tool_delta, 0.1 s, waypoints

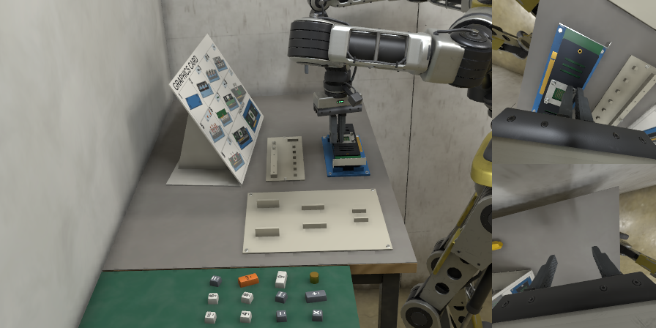R 184 601 1760, 0 100 0, 100 0 -4, 67. L 188 658 1384, 0 100 0, -99 0 -14, 7. Base. Camera 722, -3 46 89, 100 7 0

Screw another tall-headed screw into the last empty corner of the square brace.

R500500500500500500500 L500501500500500500510 B500500500
